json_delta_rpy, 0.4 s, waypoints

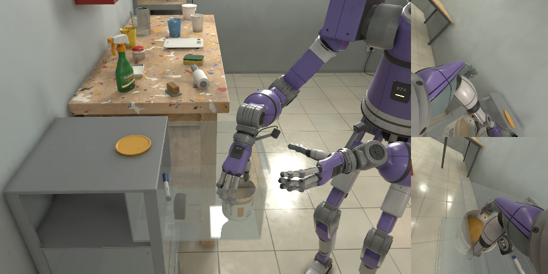R 520 -232 125, 4 8 -100, 97 22 6, 96, tips 14 -10 124, 23 102 123, 3 101 125, -20 90 123. L 497 -106 287, 40 -91 -4, -91 -40 0, 96, tips 15 20 119, 21 -114 119, 4 -114 121, -12 -115 117. Camera 1116 205 780, -61 -58 -54, -69 72 0

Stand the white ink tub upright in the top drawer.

{"right": {"position": {"x": -0.1, "y": 0.0, "z": -37.9}, "rotation": {"roll": -0.1, "pitch": -0.1, "yaw": -0.1}, "grip": 0.84, "thumb": {"thumb_x": -0.1, "thumb_y": 35.5, "thumb_z": 3.5}, "index": {"index_x": -1.2, "index_y": -17.7, "index_z": 2.4}, "middle": {"middle_x": 0.4, "middle_y": -15.2, "middle_z": 0.1}, "ring": {"ring_x": 2.4, "ring_y": -7.9, "ring_z": 0.0}}, "left": {"position": {"x": -0.3, "y": 0.1, "z": 0.2}, "thumb": {"thumb_x": 0.1, "thumb_y": 0.0, "thumb_z": 0.0}, "index": {"index_x": 0.0, "index_y": -0.9, "index_z": 0.7}, "middle": {"middle_x": 0.1, "middle_y": 0.0, "middle_z": 0.0}, "ring": {"ring_x": 0.2, "ring_y": 0.6, "ring_z": -0.3}}}
